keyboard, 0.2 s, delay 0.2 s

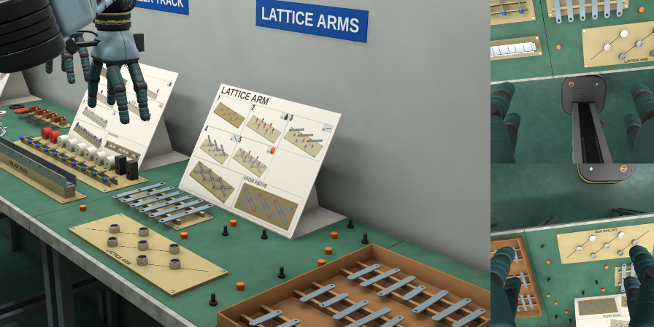R -219 297 1179, 0 100 0, -58 0 82, 112, tips 19 -66 131, 19 66 131, -19 66 131, -19 -66 131. L -389 306 1525, 0 100 0, 58 0 -82, 112, tips 19 66 131, 19 -66 131, -19 -66 131, -19 66 131. Base. Camera 662, 0 32 95, 100 -1 0

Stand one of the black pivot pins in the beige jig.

R> w1 L> w1 B 22 -13 0.6
